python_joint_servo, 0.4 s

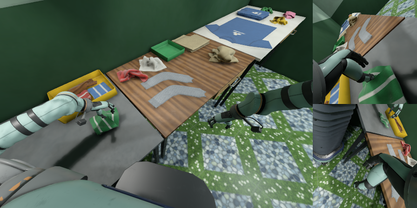R joints 111 52 -144 105 -23 20 88, 422 -209 853, 0 -24 -97, 2 97 -24, 53, tips 13 7 104, 18 72 106, 3 72 105. L joints -14 70 2 123 86 -56 8, 351 353 870, -1 -4 -100, -85 52 -1, 31, tips 13 -17 105, 18 -61 106, 4 -61 106. Torso joints 265. Base. Head 14 49. Camera 120 20 1382, 56 16 -81, 25 -97 -2
right.servo_j([1.942, 0.905, -2.512, 1.833, -0.399, 0.342, 1.531])
right.gripper.move(0.053)
right.move_thumb(0.013, 0.007, 0.104)
right.move_index(0.018, 0.072, 0.106)
right.move_middle(0.003, 0.072, 0.105)
left.servo_j([-0.243, 1.229, 0.027, 2.153, 1.505, -0.974, 0.142])
left.gripper.move(0.031)
left.move_thumb(0.013, -0.017, 0.105)
left.move_index(0.018, -0.061, 0.106)
left.move_middle(0.004, -0.061, 0.106)
torso.move(0.265)
base.move(0.000, 0.000, 0.000)
head.move(0.250, 0.848)

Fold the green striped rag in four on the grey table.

right.servo_j([1.941, 0.904, -2.511, 1.831, -0.399, 0.343, 1.531])
right.move_thumb(0.013, 0.006, 0.104)
right.move_index(0.018, 0.072, 0.105)
left.servo_j([-0.270, 1.169, -0.005, 2.233, 1.387, -0.994, 0.246])
left.move_thumb(0.013, -0.018, 0.105)
left.move_middle(0.004, -0.062, 0.106)
head.move(0.248, 0.848)
